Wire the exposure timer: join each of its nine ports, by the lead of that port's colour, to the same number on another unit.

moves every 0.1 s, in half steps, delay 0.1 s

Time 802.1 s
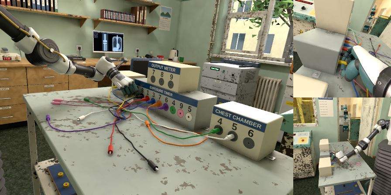C516 R491567490550586508553477418000t514537605i518558608m507545562r490543556l478542551e401517449

R492494499
hold
hold
Rt506519488i504481488
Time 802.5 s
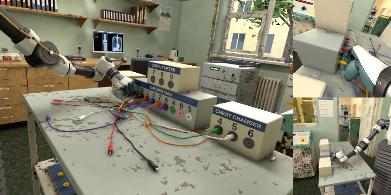C516 R491567490550586508553477418000t515536606i518558608m507545562r490543556l478542551e400519447

Rt502507497i501493497
Rt500499500i500501500
R496496502t500497500i500503500
Rt500495500i500504499
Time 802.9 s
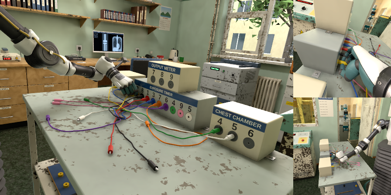C516 R491566490550586508553477418001t515536606i518559609m507545562r490543556l478542551e400519447

Rt501492501i499506498m500499505r500498503l500498504
Rt501495500i499505498m500498507r500497504l500499503
Rt502498500m500498508r500498506l501498506
Ri500501500m500500506
